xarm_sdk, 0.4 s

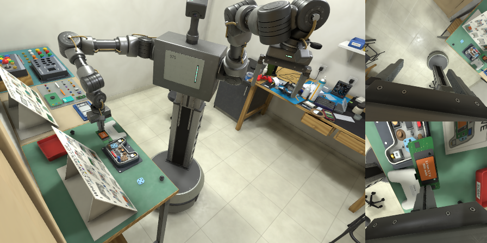R 439 -321 90, 0 1 -100, 90 -44 0, 4. L 481 410 617, 0 0 -100, 0 -100 0, 110. Camera 1125 328 914, -74 -21 -63, -37 92 12
right.set_servo_cartesian([438.7, -321.2, 89.7, -179.9, -0.4, 63.6])
right.set_gripper_position(28)
left.set_servo_cartesian([481.5, 409.7, 617.3, -179.9, 0.0, 0.0])
left.set_gripper_position(850)

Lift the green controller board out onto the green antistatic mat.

right.set_servo_cartesian([426.8, -374.2, 35.5, -180.0, -0.1, 63.6])
right.set_gripper_position(4)
left.set_servo_cartesian([481.2, 411.6, 616.6, -180.0, 0.0, 0.0])
